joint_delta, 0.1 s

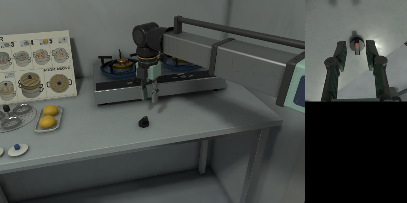R joints -31 91 151 151 0 -91 77, 706 389 98, 1 -1 -100, -72 -69 0, 32. Torso joints 639. Camera -70 530 531, 85 -17 -50, -21 -98 -3

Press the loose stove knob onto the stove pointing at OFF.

R469487495495502512527500
